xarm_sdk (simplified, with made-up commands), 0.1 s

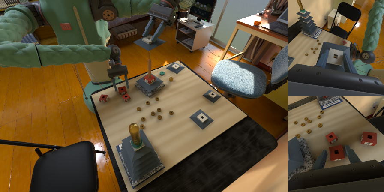R 601 262 776, 74 7 -67, 10 -100 0, 58. L 597 428 1054, 38 -64 -67, -86 -52 0, 44. Camera 1132 310 1319, -63 9 -77, 19 98 -4
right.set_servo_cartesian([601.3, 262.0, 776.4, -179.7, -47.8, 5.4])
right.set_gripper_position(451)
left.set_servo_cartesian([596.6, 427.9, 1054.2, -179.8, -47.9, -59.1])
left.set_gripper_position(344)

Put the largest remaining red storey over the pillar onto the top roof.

right.set_servo_cartesian([601.1, 261.9, 768.9, -179.7, -47.8, 5.4])
right.set_gripper_position(281)
left.set_servo_cartesian([595.7, 428.3, 1031.4, -179.8, -47.9, -59.1])
left.set_gripper_position(306)
